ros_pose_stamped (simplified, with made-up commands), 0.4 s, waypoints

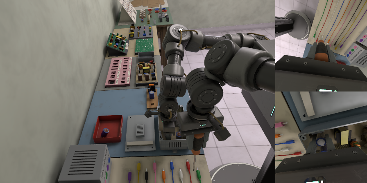R 487 0 37, 0 0 -100, 2 -100 0, 29. L 420 224 272, 0 0 -100, 98 18 0, 29. Camera 528 615 782, 9 -79 -61, -99 -4 -10
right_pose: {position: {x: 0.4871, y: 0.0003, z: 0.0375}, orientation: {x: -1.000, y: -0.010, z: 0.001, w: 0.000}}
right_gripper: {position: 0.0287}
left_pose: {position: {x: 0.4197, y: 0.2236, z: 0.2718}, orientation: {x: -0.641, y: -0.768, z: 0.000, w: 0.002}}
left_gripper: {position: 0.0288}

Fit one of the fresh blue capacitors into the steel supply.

right_pose: {position: {x: 0.4872, y: 0.0005, z: 0.0383}, orientation: {x: -1.000, y: -0.006, z: 0.001, w: 0.001}}
right_gripper: {position: 0.0417}
left_pose: {position: {x: 0.4199, y: 0.2230, z: 0.2719}, orientation: {x: -0.641, y: -0.767, z: 0.000, w: 0.002}}
left_gripper: {position: 0.0002}
